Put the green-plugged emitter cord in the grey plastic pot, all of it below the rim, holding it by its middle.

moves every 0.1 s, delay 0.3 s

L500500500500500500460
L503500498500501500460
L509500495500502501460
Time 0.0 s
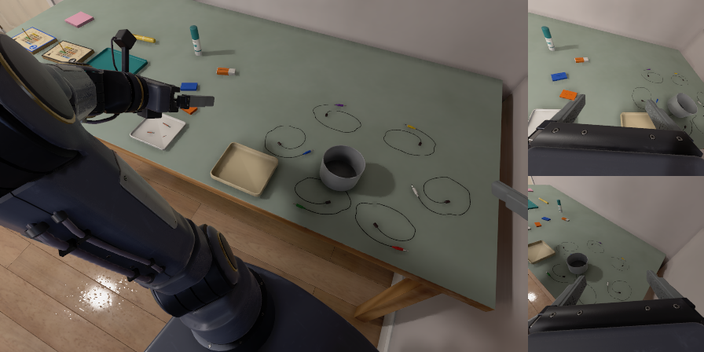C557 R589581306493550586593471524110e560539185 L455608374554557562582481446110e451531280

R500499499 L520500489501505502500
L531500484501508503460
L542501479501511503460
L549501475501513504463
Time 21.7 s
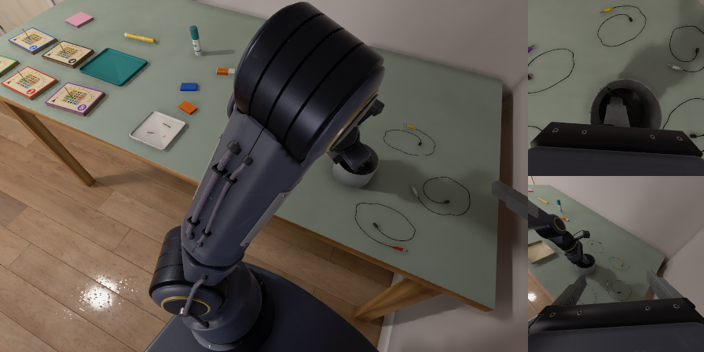C557 R589582306493550586593471524110e559539185 L552647358545587522545500410000e502539297

hold
hold
hold
hold
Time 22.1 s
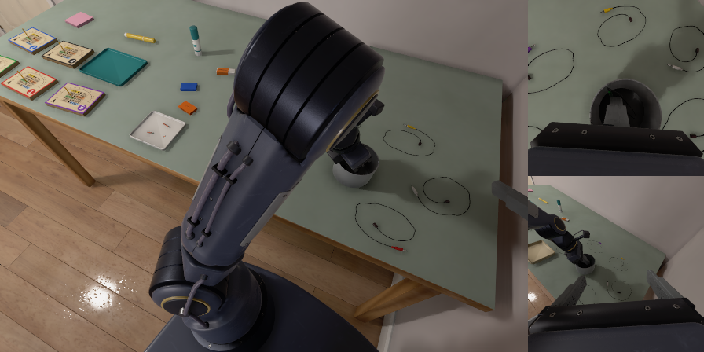C557 R589582306493550586593471524110e559539185 L552647358545587522545500410000e502539297

hold
hold
hold
hold
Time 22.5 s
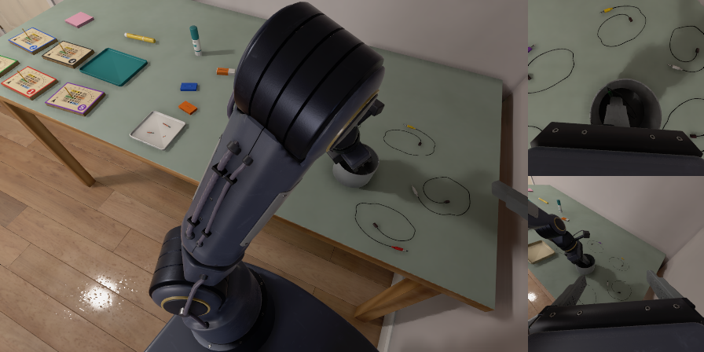C557 R589582306493550586593471524110e559539185 L552647358545587522545500410000e502539297

hold
hold
hold
hold
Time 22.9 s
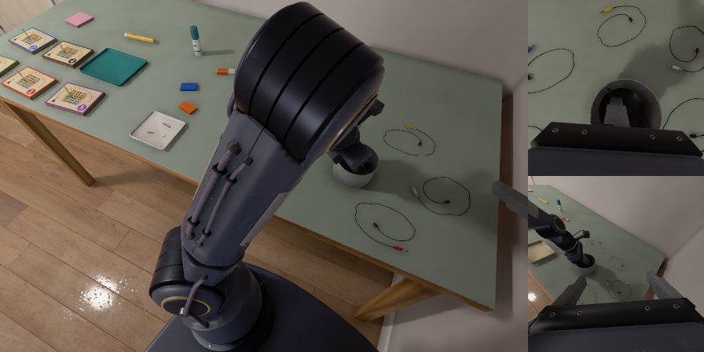C557 R589582306493550586593471524110e559539185 L552647358545587522545500410000e502539297

hold
hold
hold
hold
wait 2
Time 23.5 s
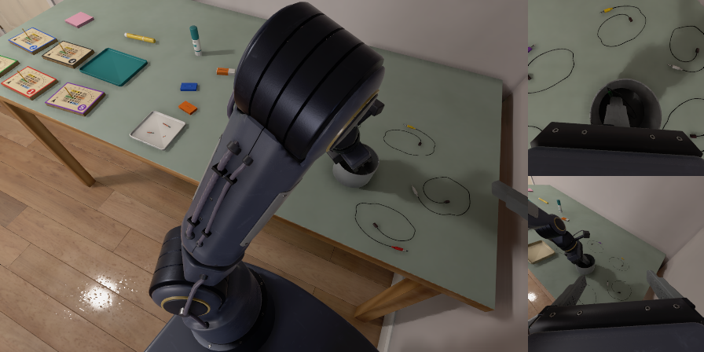C557 R589582306493550586593471524110e559539185 L552647358545587522545500410000e502539297

hold
hold
hold
hold
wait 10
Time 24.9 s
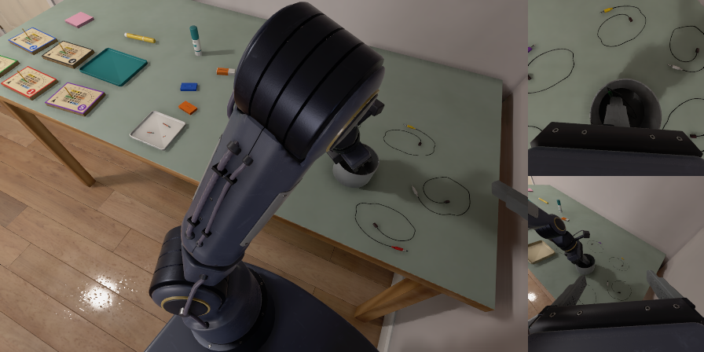C557 R589582306493550586593471524110e559539185 L552647358545587522545500410000e502539297

hold
hold
hold
hold
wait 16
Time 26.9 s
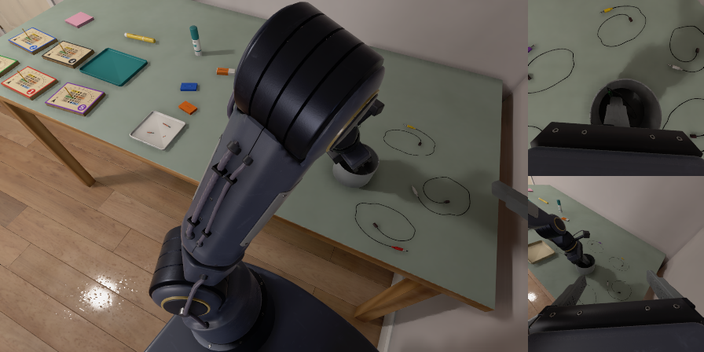C557 R589582306493550586593471524110e559539185 L552647358545587522545500410000e502539297

hold
hold
hold
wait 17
L499499500500500500514
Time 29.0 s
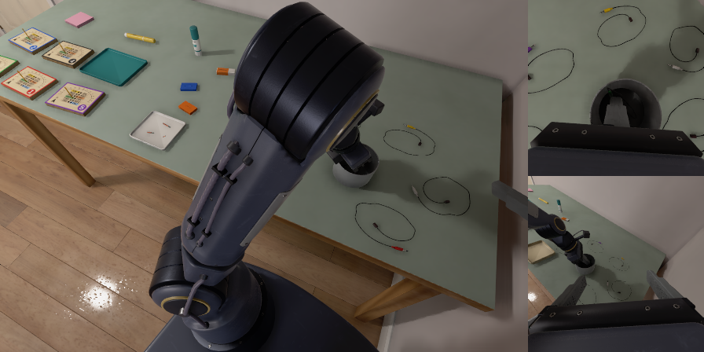C557 R589582306493550586593471524110e559539185 L552647358545587522545500410000e502539297

hold
hold
hold
hold
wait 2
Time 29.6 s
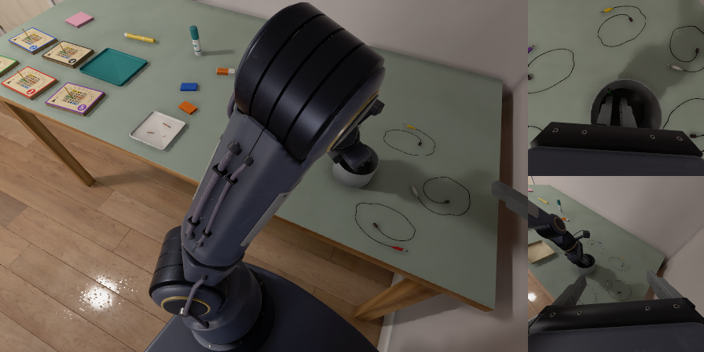C557 R589582306493550586593471524110e559539185 L552647358545587522544500410014e503539297

hold
L499492498e502500490
L498482497e502498479
L498469496501501499500e493494474
L496459495501502497500e481489475
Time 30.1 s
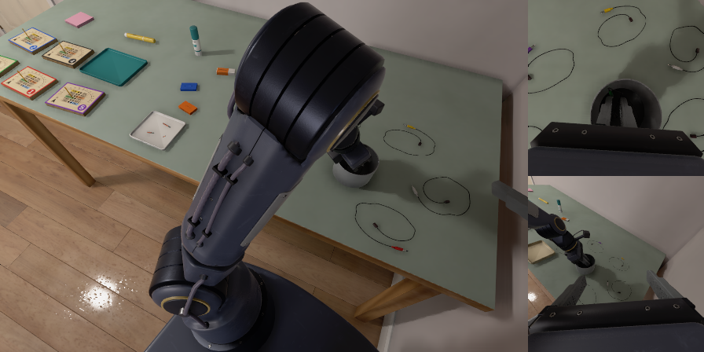C557 R589582306493550586593471524110e559539185 L552647358545587522545500410014e503539297

L491455494502503494500e465484481
L485457493504504491500
L473465493505506490500
L464472492504506490500
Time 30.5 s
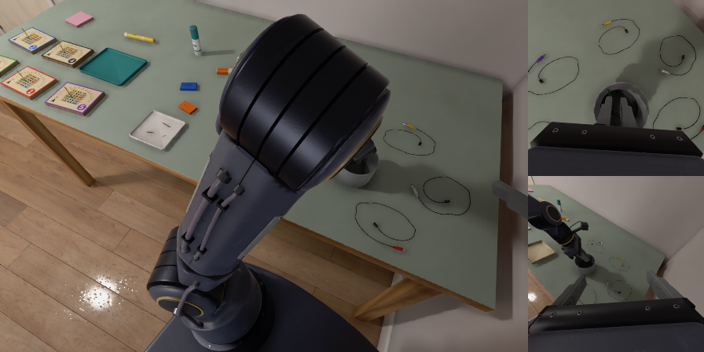C557 R588581306493550586593471524110e559539185 L551635356547586522543500410014e499536287

L464480493503505491500
L469486494503504493500
L476491496502503495500e466502495
L483494497501502497500e484501492
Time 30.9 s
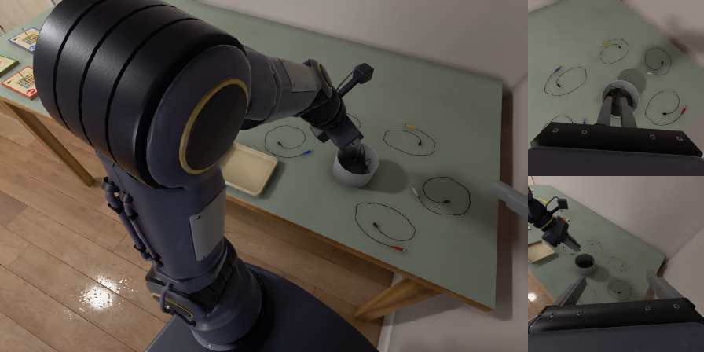C557 R589582306493550586593471524110e559539185 L542620353559577523537500407014e474530285

L491495498501501498500
L496497499
hold
hold
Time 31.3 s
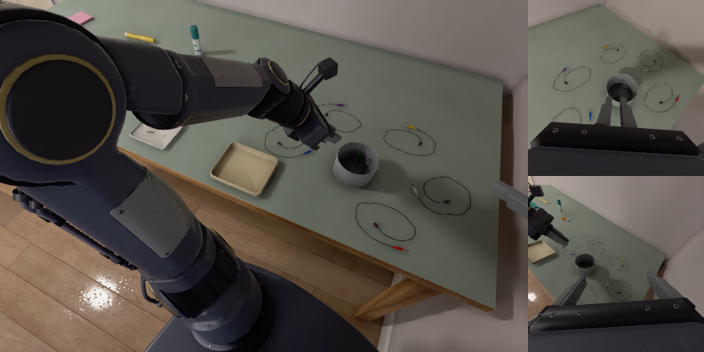C557 R589581306493550586593471524110e560539185 L531616352567571522532500405014e458530284

L501500499500500501486
L504502500499499502500
L508503502498498504500
L515506504497496508500
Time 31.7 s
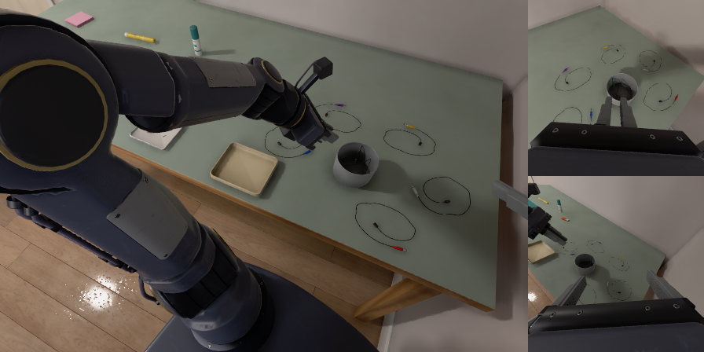C557 R589581306493550586593471524110e560539185 L530615351567571523532500405014e457530283

L522509504495494512500
L526513504494493514500
L527514504493493514500
L527514504493493514500
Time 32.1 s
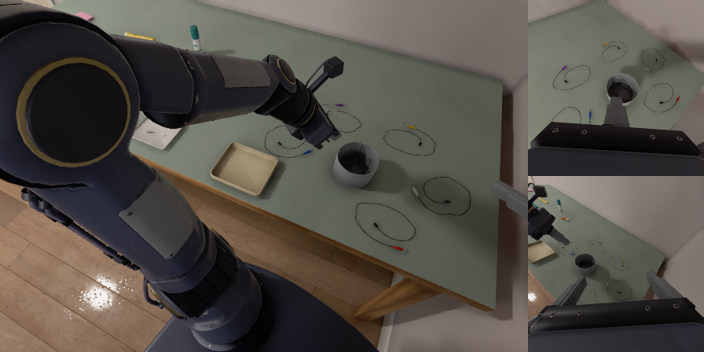C557 R589581306494550586593471524110e560539185 L534617352562575522535500406000e463529284

L527514505493493515500
L527515505493493515500
L525517505493493514500
L518520503496495509500
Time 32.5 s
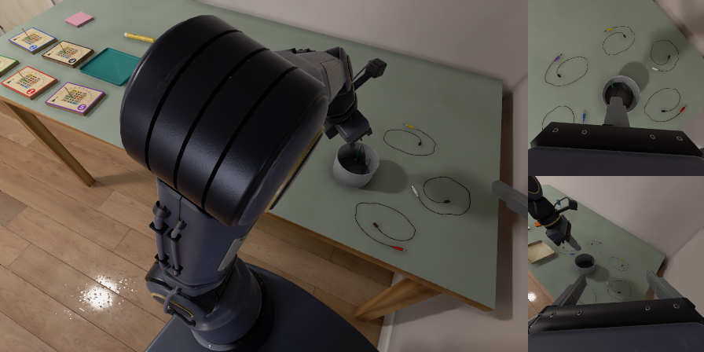C557 R589581306494550586593471524110e559539185 L545623354543588520544499410000e493533279

L511522503498497504500
L505521502500498501500
L501520502500497500500
L499517501500496499500
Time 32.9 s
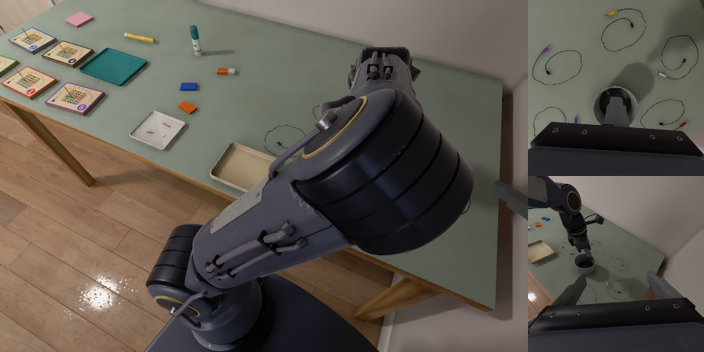C557 R588582306494550586593471524110e559539185 L555631356523596514553500415000e515545280

L498514501500494499500
L498513502500491500500
L497512502500489500500e508507499
L496510503501487500500
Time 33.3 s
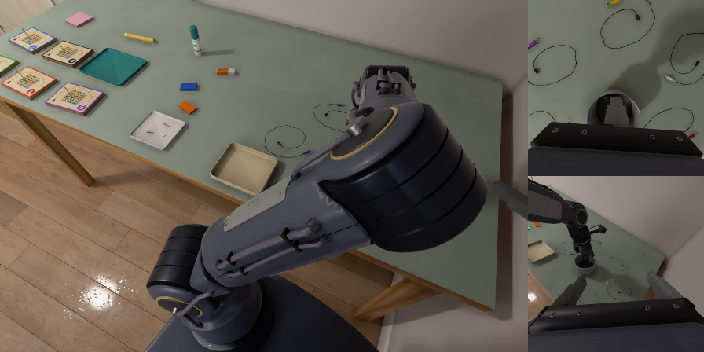C557 R588581306493550586593471524110e559539185 L557639357521597515556500417000e521549282

L495509504501487500500
L495506504500485499500
L494505503500483499500
L493503502500483500500
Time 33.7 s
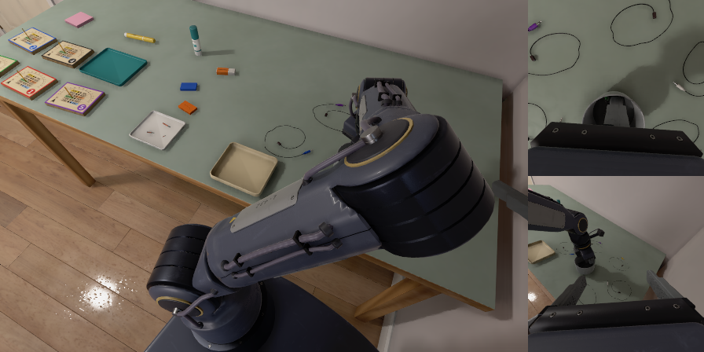C557 R588581306493550586593471524110e559539185 L556644358518597518569500427000e524552281

L491502501500483500500
L489501500500484500500
L489501498500486500500
L491500498500489500500
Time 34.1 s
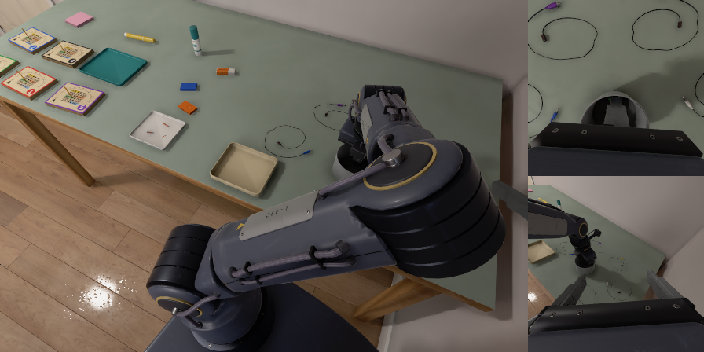C557 R588581306493550586593471524110e559539185 L554647359514597522584500445000e528556278

L494500499500493500500
hold
L498500499
hold
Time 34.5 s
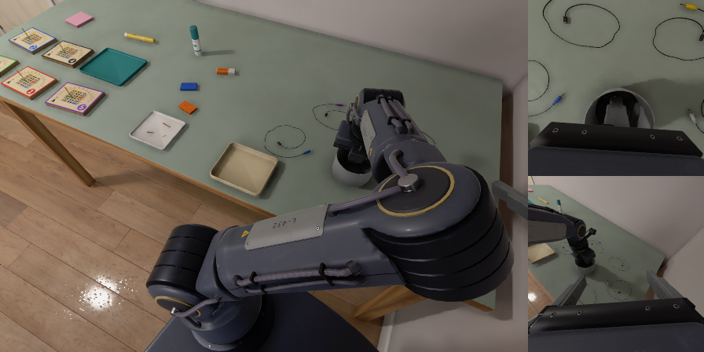C557 R588581306493550586593471524110e559539185 L550647359510597524593500463000e530559275

hold
hold
hold
hold
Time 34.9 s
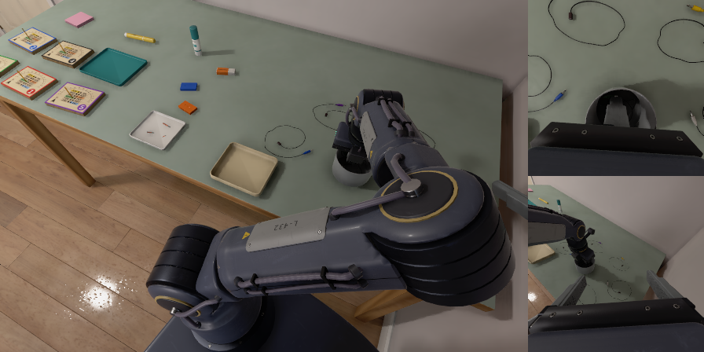C557 R588581306493550586593471524110e559539185 L550648359509597524594500466000e531559274

L499499500
hold
hold
hold
